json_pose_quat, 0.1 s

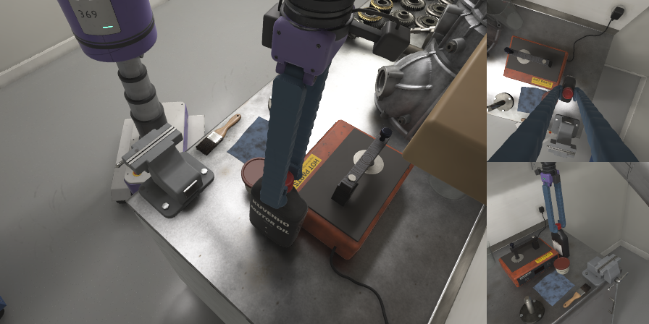R 826 494 232, 1 0 -100, 81 -58 1, 38. Camera 1101 405 698, -56 4 -83, 7 100 0
{"arm": {"position": [0.826, 0.494, 0.232], "rotation": [0.003, 0.889, 0.458, 0.003], "gripper": 0.038}}

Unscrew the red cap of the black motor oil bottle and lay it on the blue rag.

{"arm": {"position": [0.821, 0.504, 0.229], "rotation": [-0.001, 0.897, 0.443, 0.002], "gripper": 0.000}}
